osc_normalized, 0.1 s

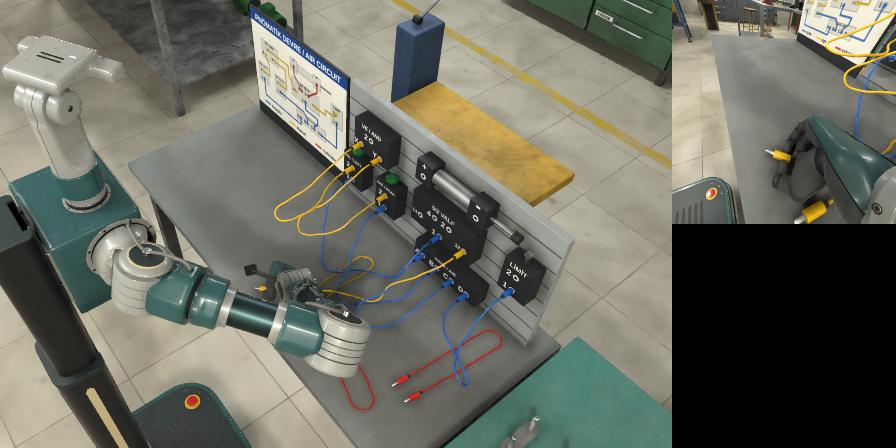R 356 -28 -4, -33 29 -90, 69 73 -2, 4, tips 17 33 106, 18 60 108, 6 44 74, -10 40 66, -21 39 60. Base. Camera -76 -871 1277, 41 53 -74, 79 -61 0

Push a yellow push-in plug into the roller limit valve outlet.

[0.000, 0.000, 0.000, 0.000, 0.000, 0.000, 0.99, 0.000, 0.000, 0.000, -0.002, -0.008, 0.000, 0.000, 0.000, 0.000, 0.000, 0.000, 0.000, 0.000, 0.000, 0.000, 0.000, 0.000, 0.000]
